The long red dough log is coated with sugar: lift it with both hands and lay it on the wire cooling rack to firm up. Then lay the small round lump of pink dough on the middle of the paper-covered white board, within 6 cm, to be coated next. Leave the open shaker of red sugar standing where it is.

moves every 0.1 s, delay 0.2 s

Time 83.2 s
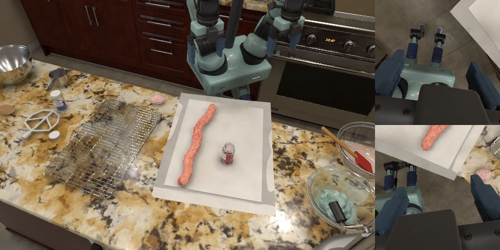C548 R510635449500600500409500459094e496597519 L582643471500600500408500460094e608601539

hold
R500497499 L500496499
R500489499e500490499 L500488499e502489499
R501479498e500479499 L501479498e505477498
R501471498499500500500e499470500 L501472497499500500500e508467498
R502473497e499469501 L502474497e509465498
R501479499e499471503 L501479499500500500500e510466499
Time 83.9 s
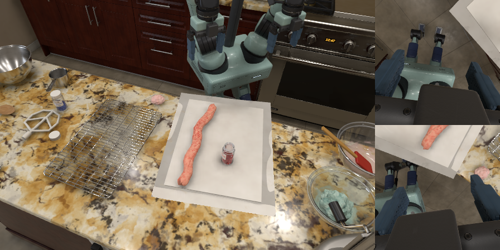C548 R510630449500600499409500459094e496595519 L581637471500600499408500460094e608598539

R498488503501500500500e499480503 L499488503501500500500e508476500
R498497503 L498497504e505488500
R499502502
hold
hold
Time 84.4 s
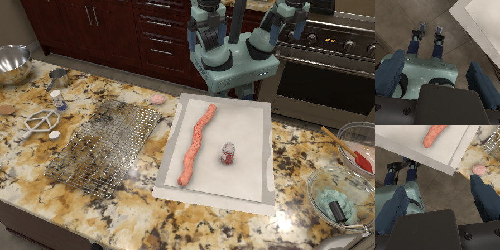C548 R510624448500600500409500459094e496583520 L582631470500600500408500460094e612585538

hold
R501501496500501500497 L500501496499501500497
R498506488497503500500 L492505494496504500500
R495512479494505499500 L482510491493507500491
R493518468490508499494 L472515487489511500500
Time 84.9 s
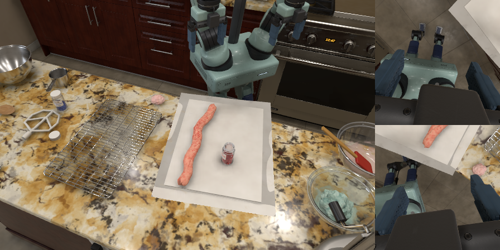C548 R510624448500600500408500460091e496584520 L581631470500600499408500460091e612585538

R492523460488510499489 L467518482486513500495
R491525455487511499500 L464520480485515500500
R491525454486511498495 L463520480484515501495
R490525454486511498500 L462521481484515501500
R490526454486511498495 L461521481484515501495
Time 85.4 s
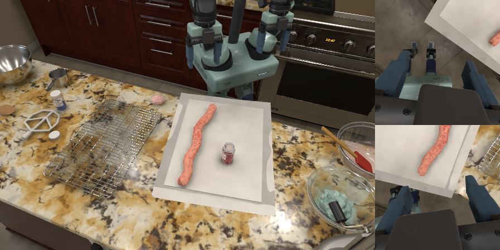C548 R507633432500599484404496473075e497584516 L568639464499598481403495478075e609585538

R490527453486511499500 L460522481484515500500
R490529452486511499496 L459523480484515500496
R490531450486511499500 L457526480484515500500
R489533449486511498500 L457528479485515501500
R489536449487510498500 L456531479485515501500
